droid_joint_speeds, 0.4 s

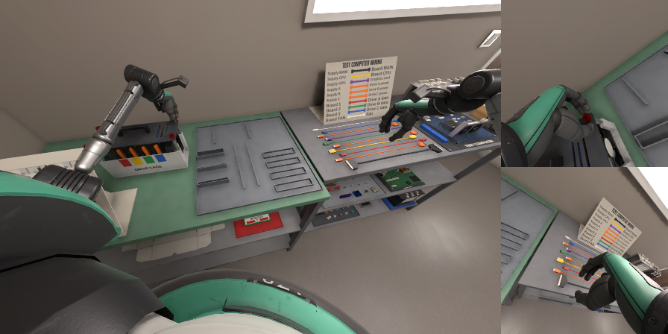R joints 51 38 -28 83 49 -79 3, 609 -274 236, 0 -1 -100, 96 27 -1, 28, tips 15 25 124, 24 68 125, 7 68 125, -10 40 66, -21 39 60. L joints 32 47 -9 84 28 -79 30, 559 487 184, 0 1 -100, -86 -51 -1, 24, tips 15 -27 125, 24 -66 126, 6 -66 125, -10 -40 63, -22 -39 59. Torso joints 368. Base. Head 17 49. Camera 85 22 572, 61 19 -77, 28 -96 -1

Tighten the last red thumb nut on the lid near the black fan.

[0.00, 0.00, 0.00, 0.00, 0.00, 0.00, 0.00, 0.71, 0.000, 0.000, 0.000, 0.000, 0.000, 0.000, 0.000, 0.000, 0.000, 0.000, 0.000, 0.000, 0.000, 0.000, 0.000, 0.65, -0.59, -0.28, -0.71, -1.21, -1.00, 1.75, 0.89, 0.000, -0.019, 0.000, 0.000, 0.022, 0.000, 0.000, 0.015, -0.002, 0.000, 0.000, 0.006, 0.000, 0.000, 0.000, 0.000, 0.000, 0.000, 0.000, 0.00, 0.00]
